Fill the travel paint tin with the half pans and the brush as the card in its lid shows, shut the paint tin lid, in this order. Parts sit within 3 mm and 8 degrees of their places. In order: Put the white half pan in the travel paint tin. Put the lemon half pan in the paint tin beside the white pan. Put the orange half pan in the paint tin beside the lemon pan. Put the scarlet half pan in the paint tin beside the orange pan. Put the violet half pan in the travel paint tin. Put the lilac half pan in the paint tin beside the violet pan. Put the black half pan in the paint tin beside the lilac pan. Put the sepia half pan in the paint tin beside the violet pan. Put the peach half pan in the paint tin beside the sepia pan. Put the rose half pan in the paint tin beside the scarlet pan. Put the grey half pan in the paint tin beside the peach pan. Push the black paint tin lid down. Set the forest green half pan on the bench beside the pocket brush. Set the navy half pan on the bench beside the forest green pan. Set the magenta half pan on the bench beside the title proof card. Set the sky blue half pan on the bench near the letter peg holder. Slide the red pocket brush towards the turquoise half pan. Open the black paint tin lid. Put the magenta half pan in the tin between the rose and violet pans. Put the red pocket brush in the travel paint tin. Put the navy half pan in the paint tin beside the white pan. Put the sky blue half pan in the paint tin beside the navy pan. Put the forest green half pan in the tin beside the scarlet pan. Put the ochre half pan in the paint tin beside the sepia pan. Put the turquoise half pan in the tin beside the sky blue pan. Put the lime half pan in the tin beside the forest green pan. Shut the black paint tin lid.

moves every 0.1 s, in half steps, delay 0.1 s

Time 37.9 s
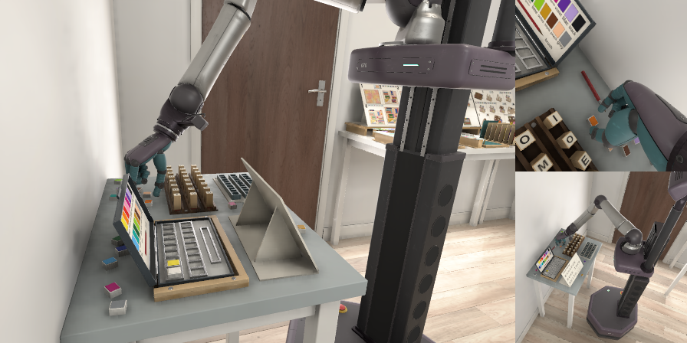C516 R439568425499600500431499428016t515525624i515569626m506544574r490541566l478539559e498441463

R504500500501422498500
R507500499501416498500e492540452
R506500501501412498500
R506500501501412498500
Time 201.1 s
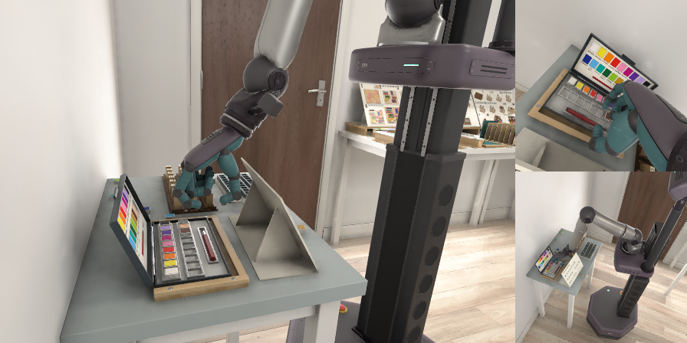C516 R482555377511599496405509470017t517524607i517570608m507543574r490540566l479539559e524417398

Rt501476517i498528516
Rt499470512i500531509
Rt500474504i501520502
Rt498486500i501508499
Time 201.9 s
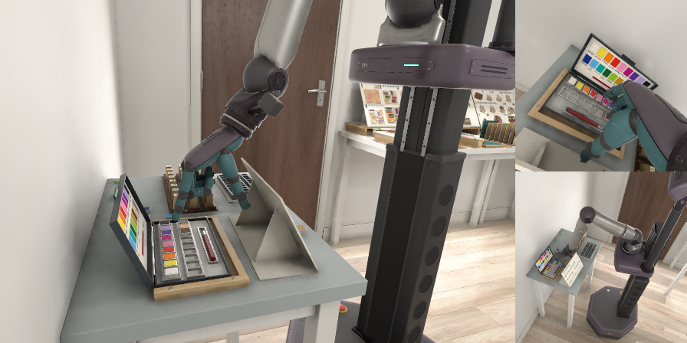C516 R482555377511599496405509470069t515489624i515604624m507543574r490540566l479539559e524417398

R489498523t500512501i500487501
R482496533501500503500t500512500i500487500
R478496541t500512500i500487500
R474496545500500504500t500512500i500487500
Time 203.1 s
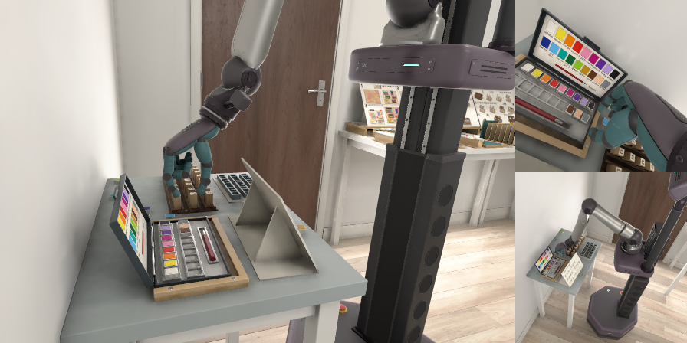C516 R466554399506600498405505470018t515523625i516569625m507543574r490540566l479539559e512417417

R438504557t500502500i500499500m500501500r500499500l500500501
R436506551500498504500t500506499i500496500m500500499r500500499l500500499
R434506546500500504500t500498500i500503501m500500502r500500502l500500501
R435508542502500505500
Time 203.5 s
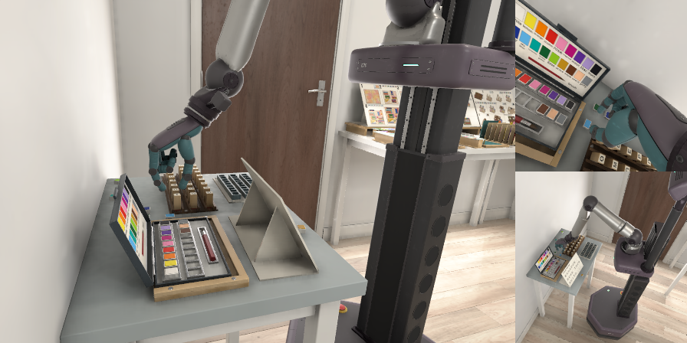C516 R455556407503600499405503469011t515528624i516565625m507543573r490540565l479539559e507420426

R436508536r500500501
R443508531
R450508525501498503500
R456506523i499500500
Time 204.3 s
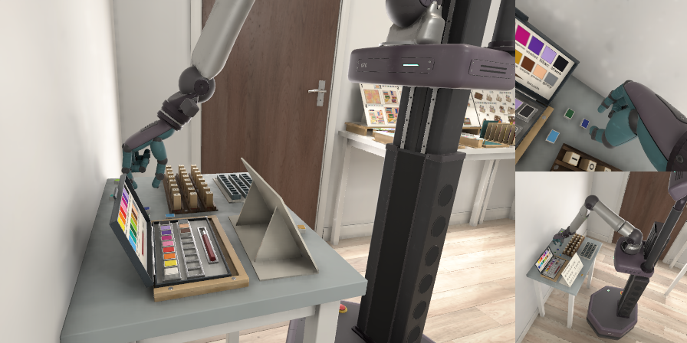C516 R441560415500600500405500468016t515525624i515568626m507543574r490540566l479539559e501428436

R500556500
R502542501
hold
R502508501
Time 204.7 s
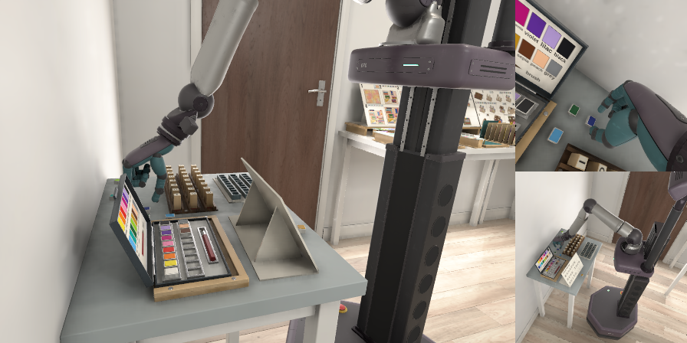C516 R440568415500600500405500468016t515525624i515568626m507543574r490540566l479539559e499435436

hold
hold
hold
R502508501500498500500
R503516499
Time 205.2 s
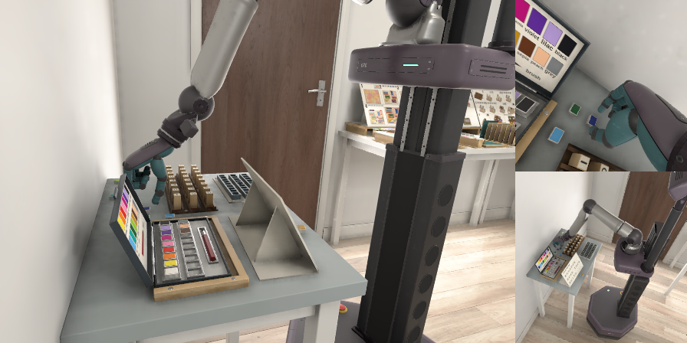C516 R440568415500600500405500468016t515525624i515568626m507543574r490540566l479539559e499435435

R503522499
R503520499500498500500
R502514501
R502506501
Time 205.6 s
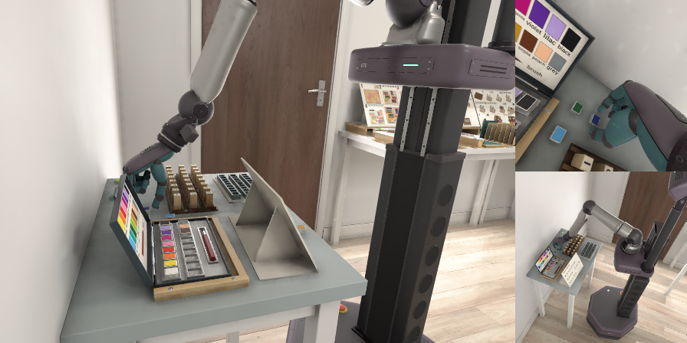C516 R441571414500600500406500467016t515525624i515568626m507543574r490540566l479539559e499439436

hold
R502500501t500504500i501494500
hold
R502500501t500504500i501494500
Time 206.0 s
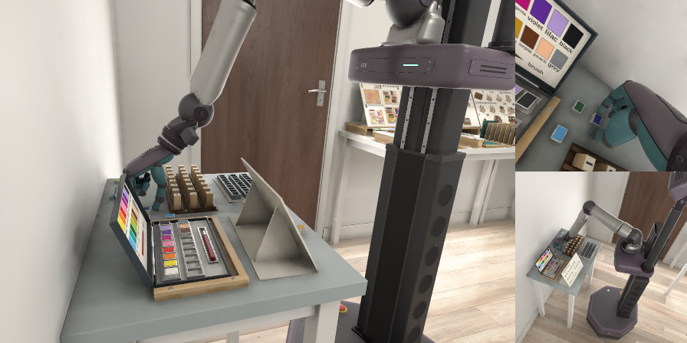C516 R441572414500600500406500467015t515526624i515567626m507543574r490540566l479539559e499439436

R502500501t500504500i500494500
Ri500494500
Rt500499500i500498499
Rt500501500i500497499m500500499r500500499l500500499
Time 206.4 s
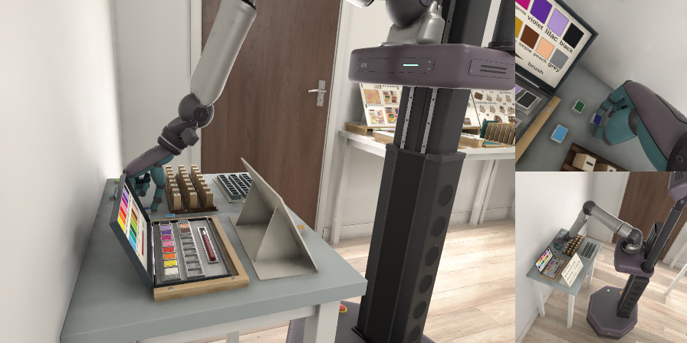C516 R441572414500600500406500466008t515529624i515560626m507543574r490540566l479539559e499439436

Rm500500498r500500498
Rt500504499i500497499
Rm500500498l501500499
Rt500503499r500501499
hold
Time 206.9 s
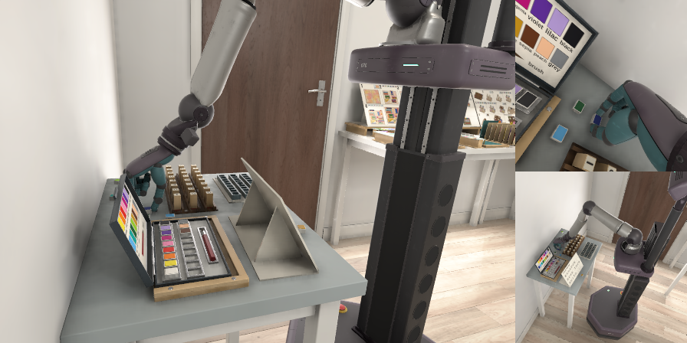C516 R441572414500600500406500466008t515529624i516560625m507543572r490541564l479539558e499439436

hold
R502488501
R505476498
R525466481e515464469
R549462457497500501500e523456442
R577464432495500502500
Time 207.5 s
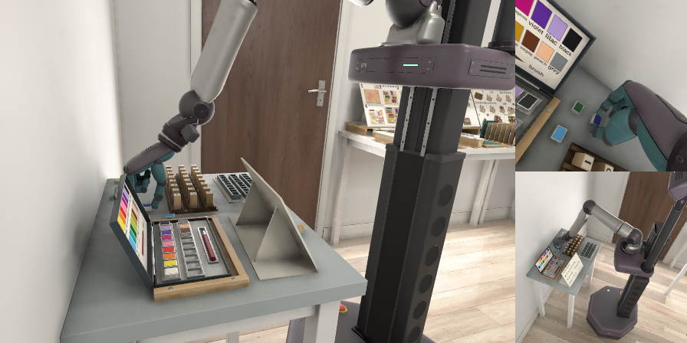C516 R441570414500600500406500467008t515529624i516560625m507543572r490541564l479539558e499437435

R592466415493502501500
R598472403492502503500
R597478394492502503500
R592484387492502503500
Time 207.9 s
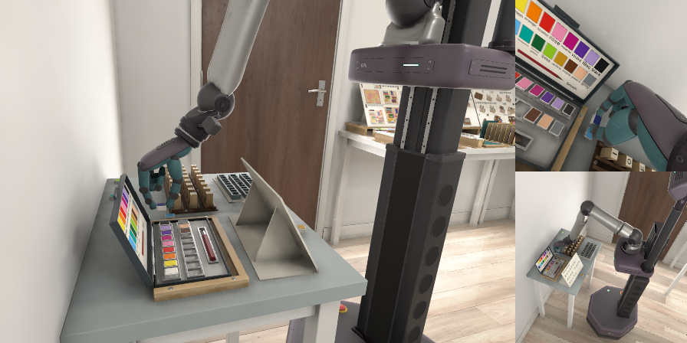C516 R456564400499600496406498467008t515529624i516560625m507543572r490541564l479539558e507428417

R588490380493502501500
R584494376493502501500
R576498372492500503500
R568504375492500503500
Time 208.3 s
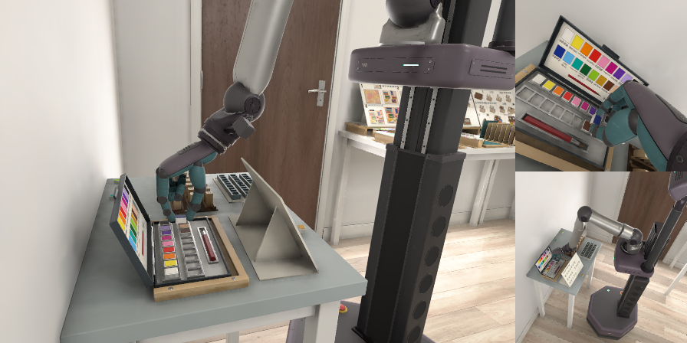C516 R469562380498600492405495468008t515529624i516560625m507543572r490541564l479539558e517427401

R557512381492500503500
R542520394493502501500
R525528410493502501500
R513522440
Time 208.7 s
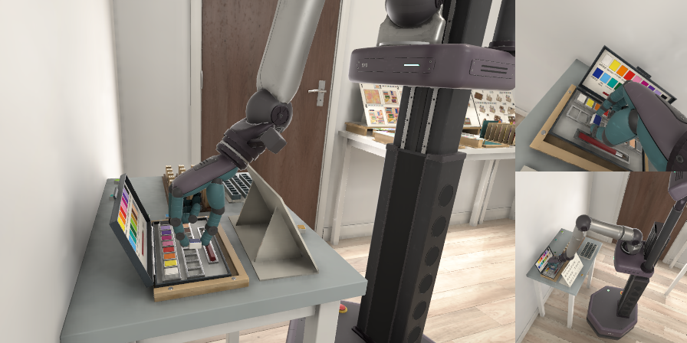C516 R477564363496599488405493469008t515529624i516560625m507543572r490541564l479539558e525430391

hold
hold
hold
hold
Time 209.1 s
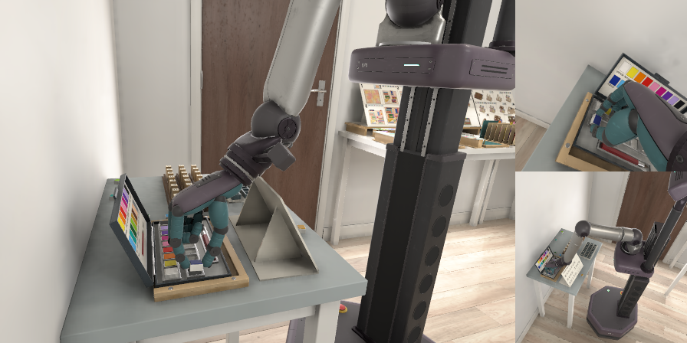C516 R478567356496599487405492470008t515529624i516560625m507543572r490541564l479539558e528434386

R499500502500502500500
R497500501498504499500
R497504501
R499508502
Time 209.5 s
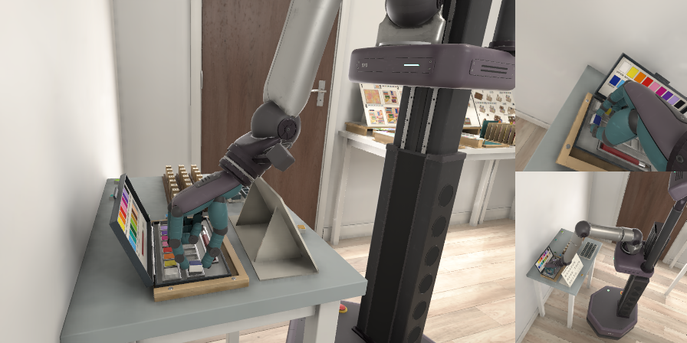C516 R478567355496599486405492471008t515529624i516560625m507543572r490541564l479539558e528435386

R500508504503502499500
R501506507508502497500i500498500
R500502504518500495500t500501500i500499500
R500500500523500493500t500499500i500501500
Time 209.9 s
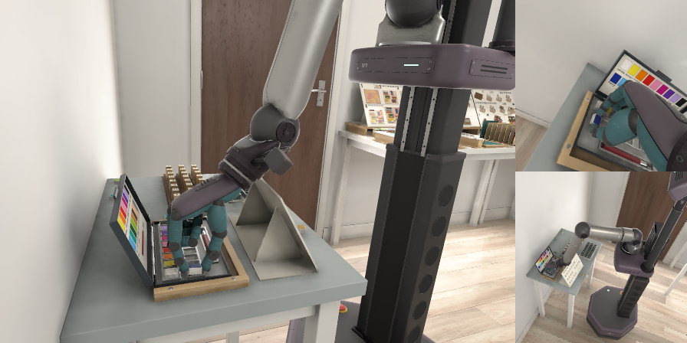C516 R478569356497599488404494472008t515529624i515560626m507543572r490541564l479539558e529436385

R502498496522500495500t500496500i500503499
R504498495515500496500
hold
R504496502t500501500i499504500m500500501r500500501l500500501
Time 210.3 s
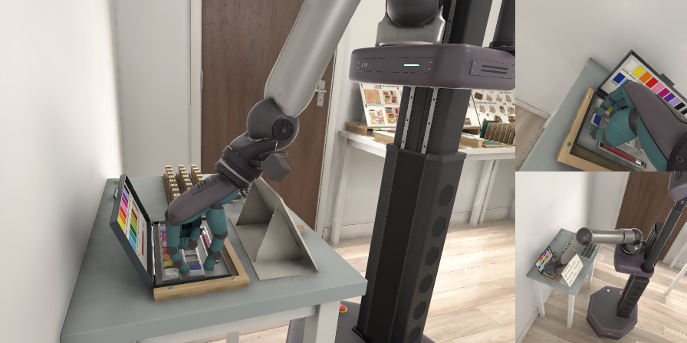C516 R479569355500600499404500471013t515525624i516563625m507543572r490541564l479539558e539437378

R503494504t500502500m500500502r500500502
R505492504
Rl500500501
Rt500501500
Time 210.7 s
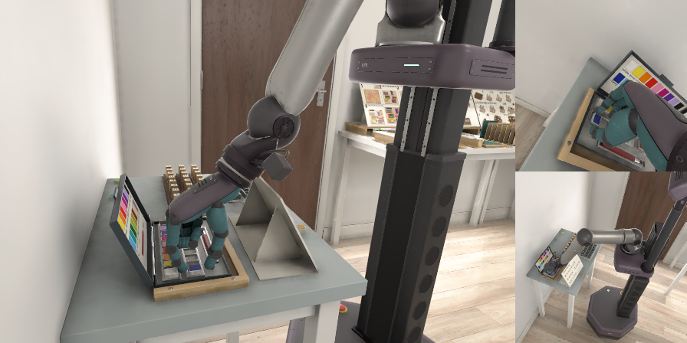C516 R479568356500600500404500471013t515527624i515566625m507543574r490541565l479539559e540436377

hold
Rr500499500
hold
Rm499500501
R501496503
R501488503
R499476506t500498500i500503500
R491468529
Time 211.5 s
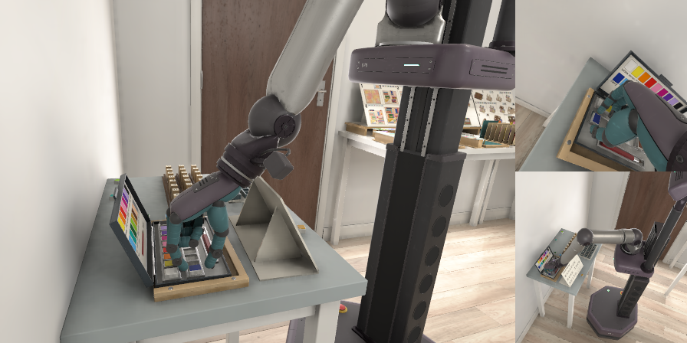C516 R479567356500600500404500471012t515528624i515566625m506543575r490540566l479539559e540435377

R480464555
R467470584500498500500
R457478604
R448490617
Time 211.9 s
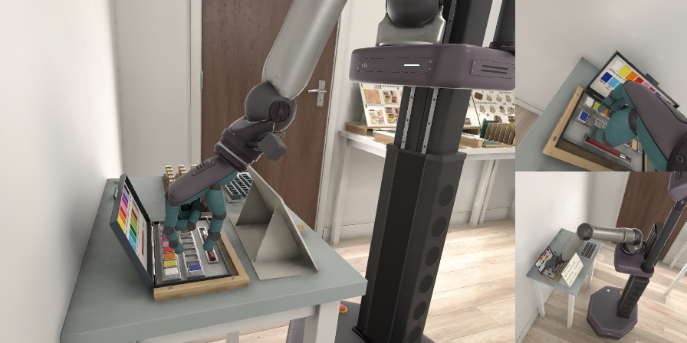C516 R476562364500600500404500471015t515526624i515568625m506543575r490540566l479539559e531428386

R444498626500498500500
R441504629500498500500
R441510629
R444518626500498500500
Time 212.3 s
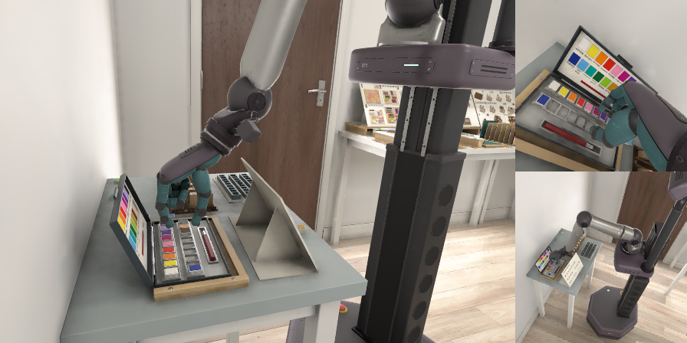C516 R467562383500600500405500470015t515526624i515568625m506543575r490540566l479539559e516426403

R447524621
R451528607498498499500
R459528591498498499500
R472520560
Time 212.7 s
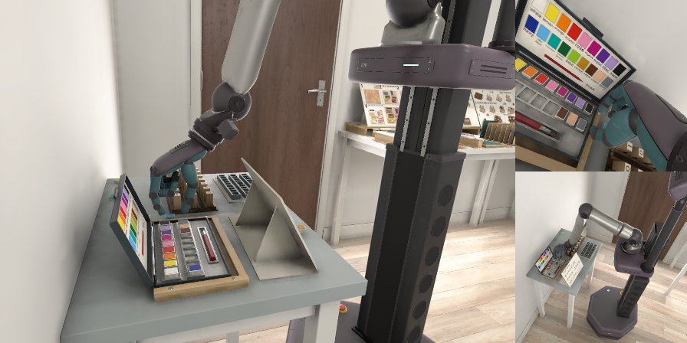C516 R458566401500600500405500469015t515526624i515568625m506543575r490540566l479539559e505430421

R486510533
hold
R500500504
hold
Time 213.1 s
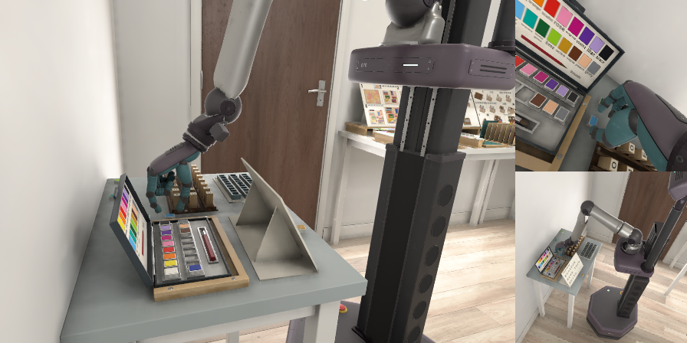C516 R456568407500600500405500468015t515526624i515568625m506543575r490540566l479539559e503431426

hold
R502508501500498500500
R504516502500496500500
R504522502
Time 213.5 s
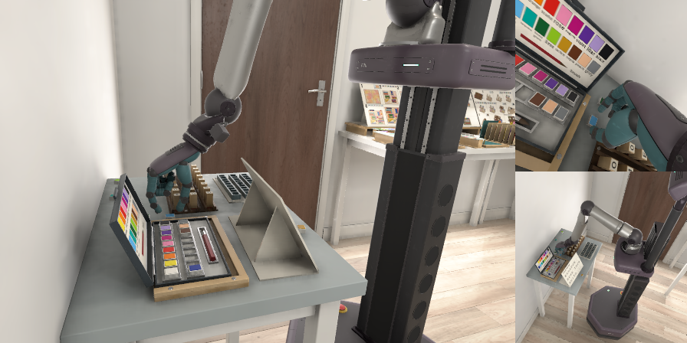C516 R456569407500600500405500468015t515526624i515568625m506543575r490540566l479539559e503432426

R502522501
hold
hold
hold
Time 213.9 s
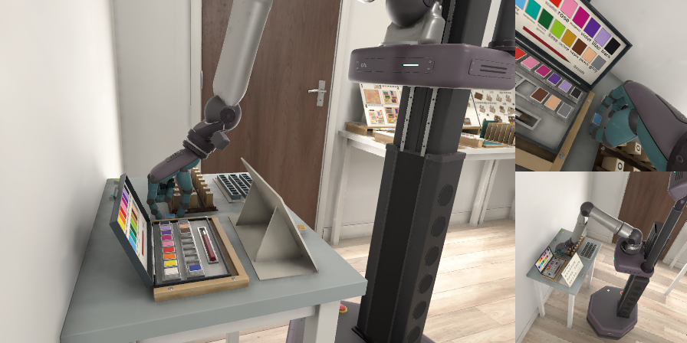C516 R456572407500600500406500467015t515526624i515568625m506543575r490540566l479539559e502435426

Rt500505500i500497500
R501500503
Rt500505500i500497500
Rt500504500i500496500
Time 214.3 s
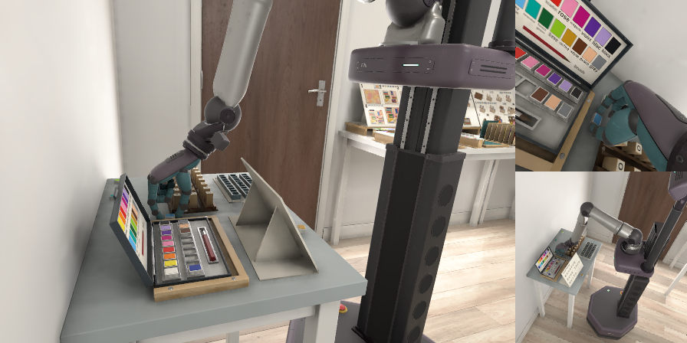C516 R456572407500600500406500467010t515530624i515566625m506543575r490540566l479539559e502435426

R502500501t500504500
Rt500504500i500496500
Rt500500499i499500500
Rt500501499i500499499m500500499l500500499
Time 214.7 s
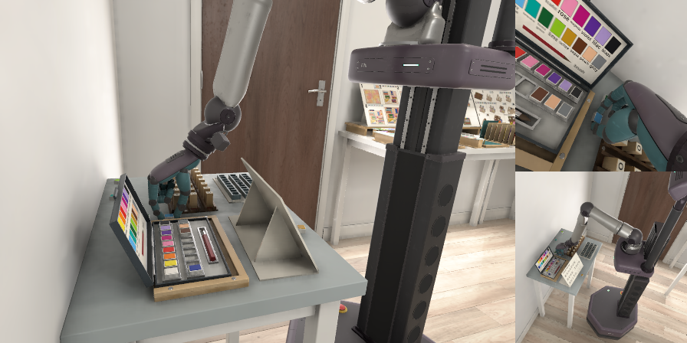C516 R456572407500600500406500467006t515533625i515564625m506543575r490540566l479539559e502435426

Rm500500498r500501499
Rt500502500i500497500m500500497r500501498l500500498
hold
hold
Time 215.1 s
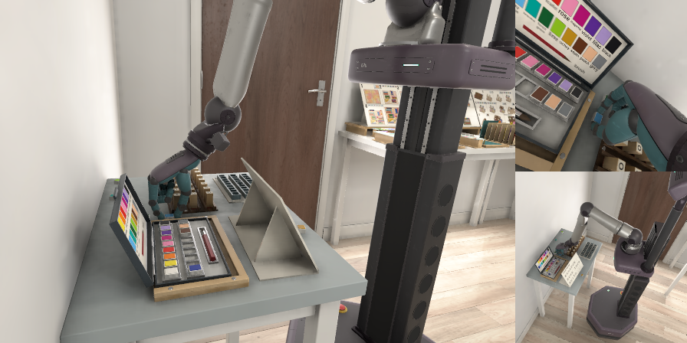C516 R456572407500600500406500467007t515532624i515564625m506544572r490541564l479539558e502435426

Rt500503500
hold
hold
R502488501
R504474497
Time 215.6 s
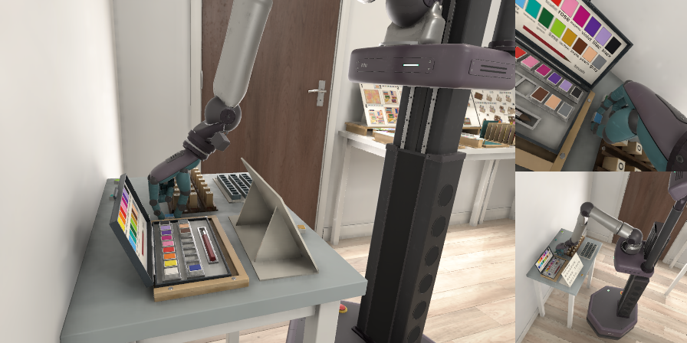C516 R456572407500600500406500467006t515532625i515563626m506543572r490541564l479539557e502435426

R514454476497500501500
R529442449495500502500
R547444416492502503500
R558456392490502502500
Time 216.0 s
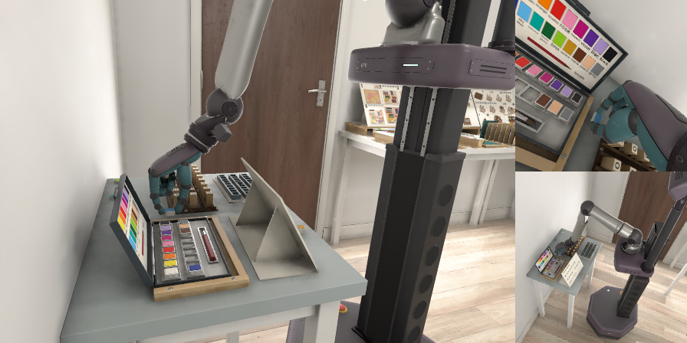C516 R458566403500600498406499467006t515532625i515564626m506543572r490541564l479539557e505428422

R564472375490502502500
R565484369489502504500
R566500367489502504500
R563512368488500503500
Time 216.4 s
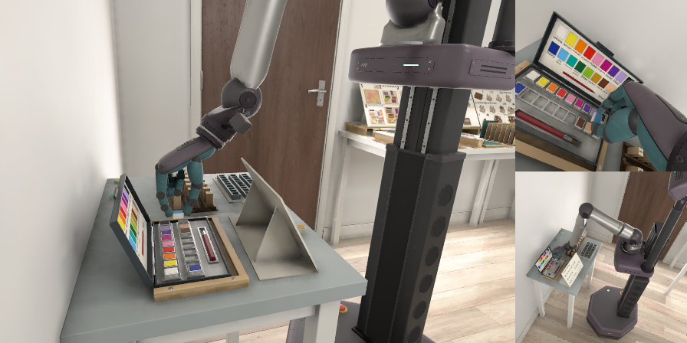C516 R468561383498600493405496468006t515532625i515564626m506543572r490541564l479539557e513426407

R555528376489500504500
R545538393490500502500
R529530425
R516518461
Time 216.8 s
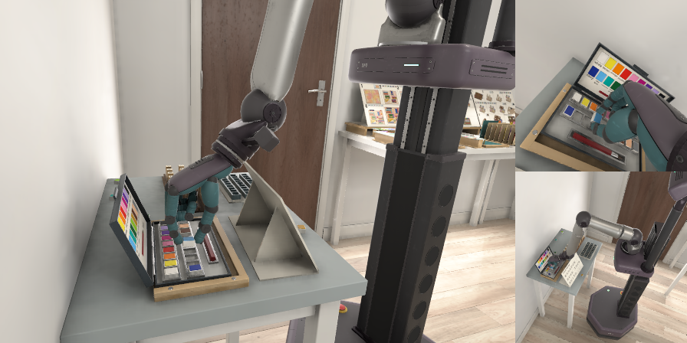C516 R476565364497599487405493469006t515532625i515564626m506543572r490541564l479539557e520432395

hold
hold
hold
R501504503500502500500
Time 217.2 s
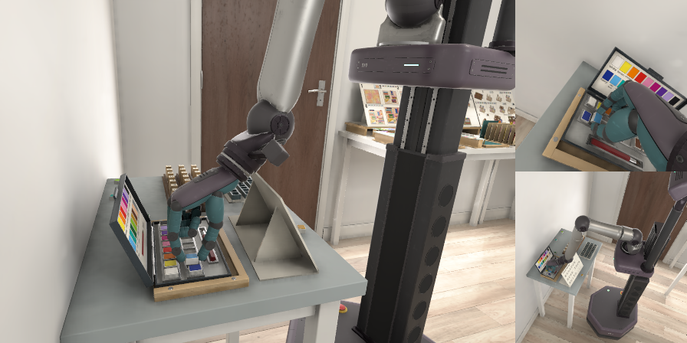C516 R477567360496599486405492469006t515532625i515564626m506543572r490541564l479539557e521433393

R503508504500504500500
R504508506503506499500
R503506508505504498500t500502499i500498499
R502504505516502494500t500501500i500499500
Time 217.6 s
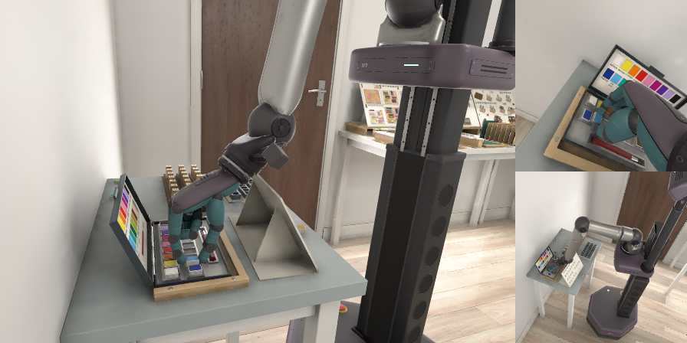C516 R477568361497599488405493471006t515532625i515564626m506543572r490541564l479539557e522434392

R500502500523500493500t500499500i500501500
R500500496523500493500t500497500i500503500
Rt500495500i500504500
R501498498t500496500
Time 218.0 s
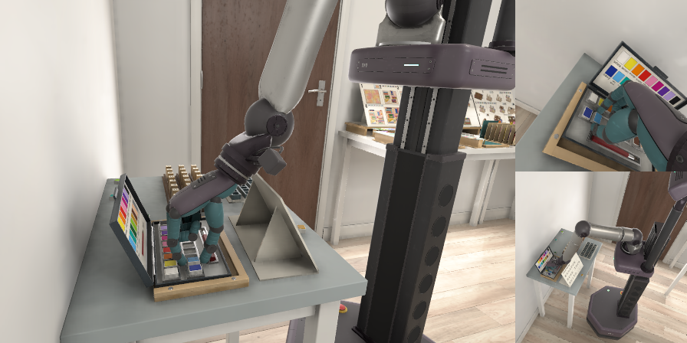C516 R477569361500600499404500470009t515530625i515565626m506543572r490541564l479539557e530434384

R501496503i499504500
R501494503
R503492504t500497500i499505500
hold
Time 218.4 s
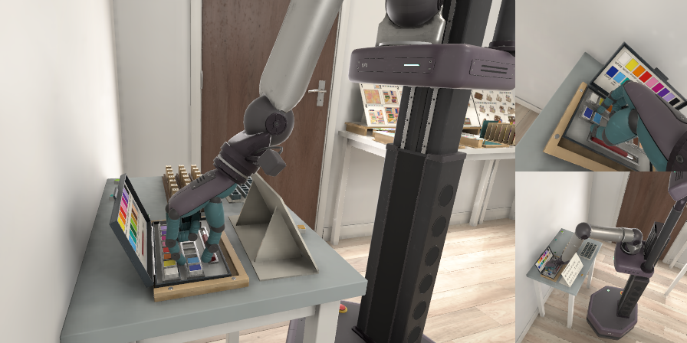C516 R478568361500600500404500471012t515528625i515567625m506543572r490541564l479539557e532434383

hold
Rt500500501i499503501
Rt500501500
hold
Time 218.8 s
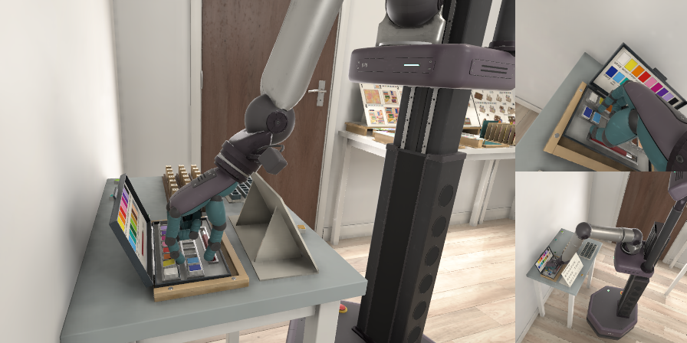C516 R478568361500600500404500471015t515526625i515570626m506543572r490541564l479539557e532434383

Ri500501500
R499496502
R499488502
R499476506t500497500i500501500m500500501r500500501l500500501
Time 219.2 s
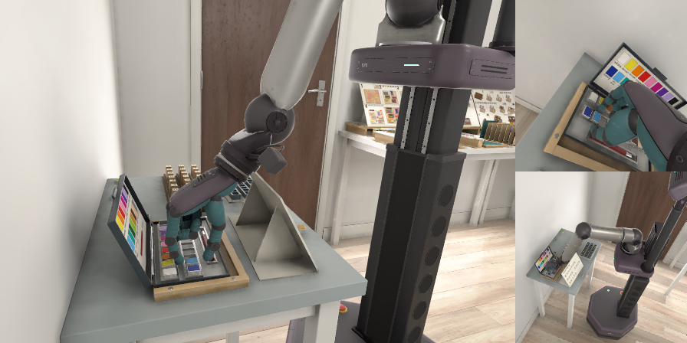C516 R478568361500600500404500471014t515527625i515571626m506543572r490541564l479539557e532433383

R491466533i500499500m500500502
R480462566t500498500i500498500r500500502l500500502
R466468603
R455476622m500500501
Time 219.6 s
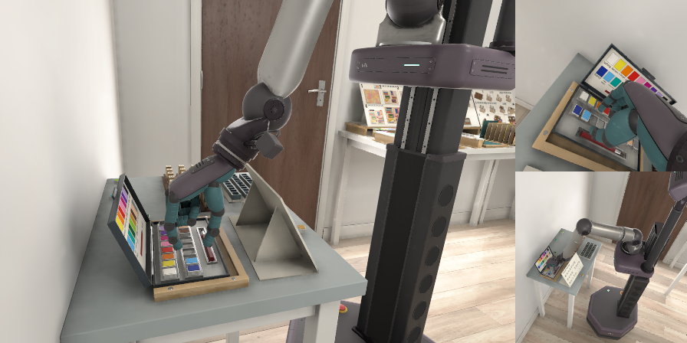C516 R475562368500600500404500471016t515525625i515570626m506543573r490541565l478539559e527427390

R445488633
R440496635500498500500
R431504631i500499499
R423510623
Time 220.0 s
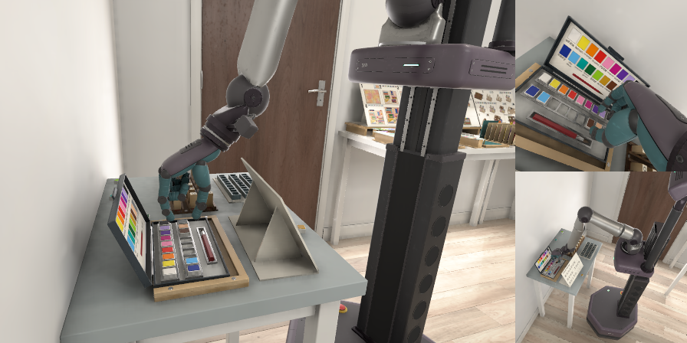C516 R466561389500600500405500470016t515525625i515569626m506543574r490541566l478539559e513425409

R415518604500498500500
R409524583
R408530554500498500500
R412530531500498500500
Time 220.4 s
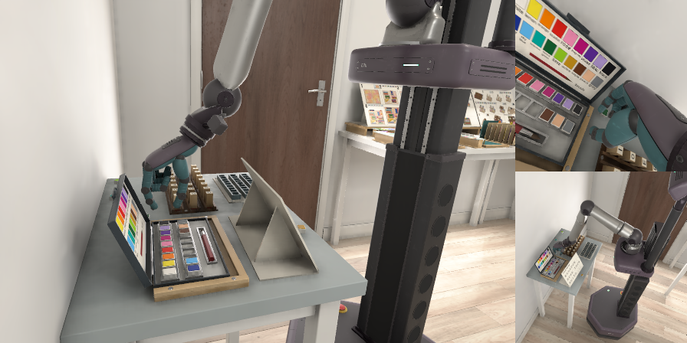C516 R452565403500600500405500469016t515525625i515568625m506543574r490541566l478539559e504430425

R438522515
R466512506
hold
hold
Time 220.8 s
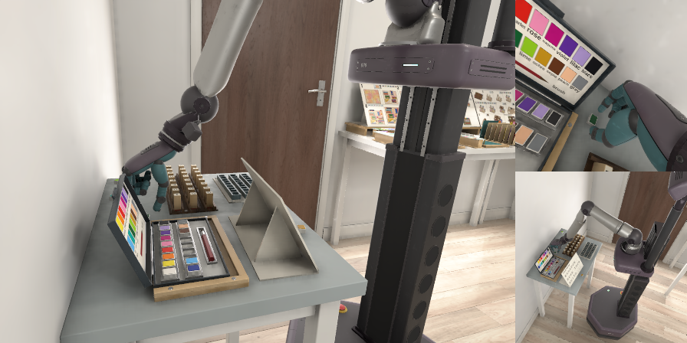C516 R444568405500600500405500468016t515525625i515568625m506543574r490541566l478539559e501435429

hold
hold
R500508500
R498518499
R498522499
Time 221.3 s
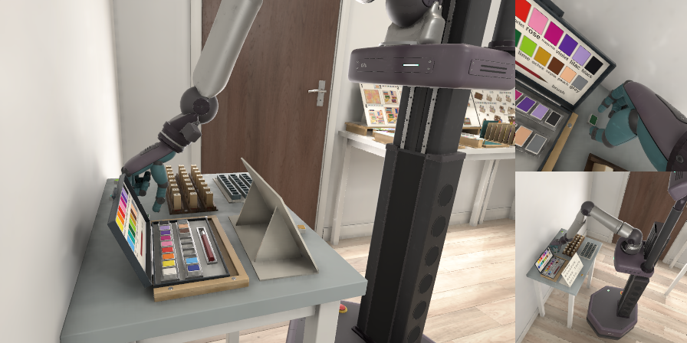C516 R444569405500600500405500469016t515525625i515568625m506543574r490541566l478539559e501436429

R498520499
R502514501
hold
hold
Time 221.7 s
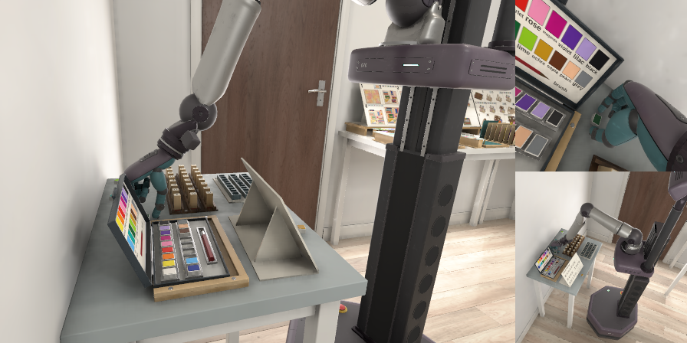C516 R444572405500600500405500469016t515525625i515568625m506543574r490541566l478539559e500439428

Rt500506500i500496500
hold
R502500501
Rt500505500i500496500
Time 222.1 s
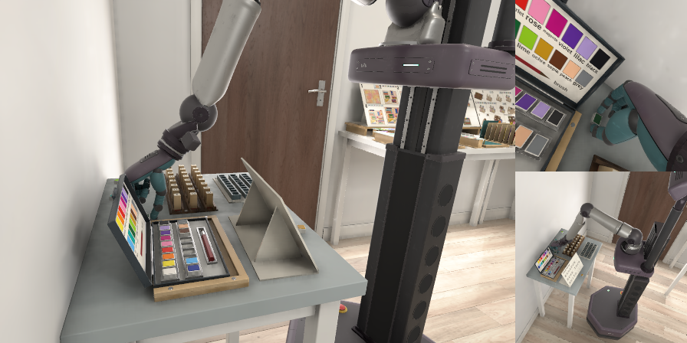C516 R444572405500600500405500469009t515530625i515565625m506543574r490541566l478539559e500439428

Rt500505500i500496500
Rt500505500i500496500
Rt500502499i500498499
Rm500500499r500500499l501500499
Rm500500498r500500498
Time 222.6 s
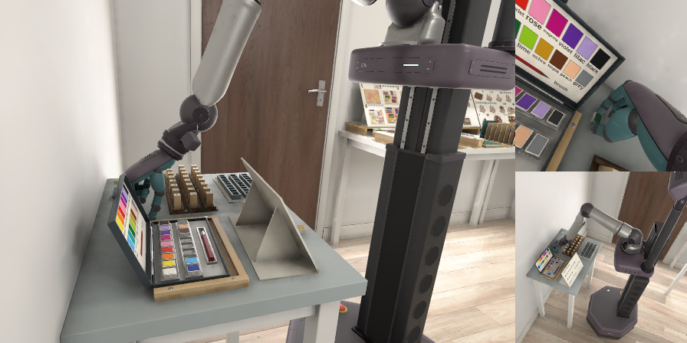C516 R444572405500600500405500469006t515532625i515564625m506543574r490541566l478539559e500439428

Ri500499500l501500498
hold
hold
R500488500
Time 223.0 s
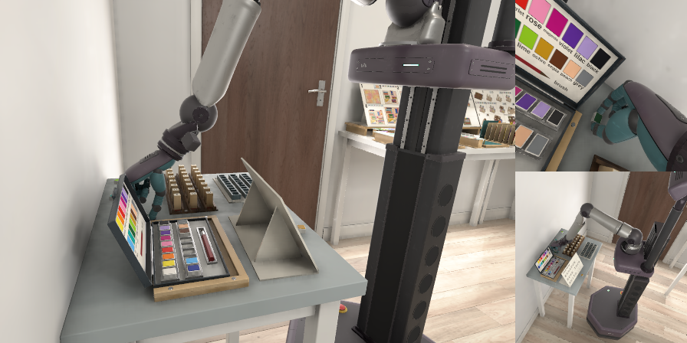C516 R444572405500600500405500469006t515532624i515564625m506543572r490541564l479539558e500439428

R504476500
R530462497497500501500
R562454490495500502500
R590454470492502503500
